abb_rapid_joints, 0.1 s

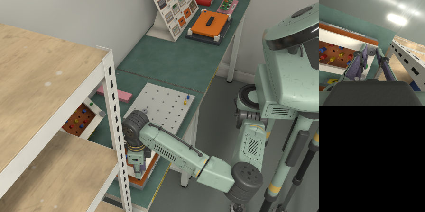R joints -82 100 74 106 -105 -102 154, 634 216 81, 0 0 -100, 2 100 0, 24. Torso joints 568. Base. Camera 501 898 1094, 6 -71 -71, -100 -8 0
MoveAbsJ [-82.3,100.4,74.1,106.4,-104.8,-102.2,153.9], vmax, fine, tool0;
g_MoveTo 24.0;
Set_torso [567.9];
Set_base [0.0,0.0,0.0];

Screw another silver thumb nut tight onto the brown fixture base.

MoveAbsJ [-82.3,100.3,74.1,106.4,-104.7,-102.2,152.0], vmax, fine, tool0;
g_MoveTo 32.2;
Set_base [0.0,-0.1,0.0];
